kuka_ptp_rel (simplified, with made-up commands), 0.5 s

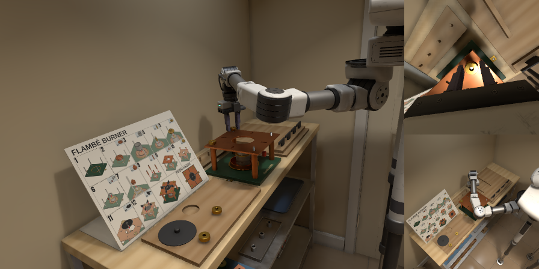R joints -60 92 80 107 85 99 163, 716 56 138, 0 0 -100, -51 -86 0, 36. Torso joints 662. Base. Camera 176 1033 482, 56 -77 -31, -82 -56 -10

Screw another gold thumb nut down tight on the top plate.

PTP_REL {A1 -0.05, A2 0.06, A3 1.07, A4 0.07, A5 0.17, A6 -0.91, A7 -58.58}
SET_torso({t1 6.5})
